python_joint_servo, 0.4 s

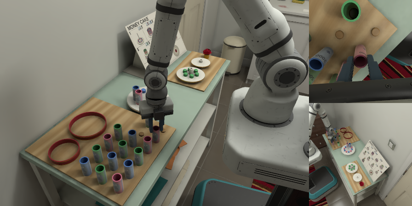R joints -13 33 136 -1 10 72, 433 82 827, 0 0 -100, -84 -53 0, 27. Torso joints 530. Base. Camera 238 690 1447, 25 -75 -62, -95 -32 0
arm.servo_j([-0.230, 0.580, 2.372, -0.020, 0.171, 1.256])
arm.gripper.move(0.027)
torso.move(0.530)
base.move(0.000, 0.000, 0.000)

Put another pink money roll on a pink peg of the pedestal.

arm.servo_j([-0.187, 0.428, 2.348, -0.009, 0.346, 1.202])
arm.gripper.move(0.024)
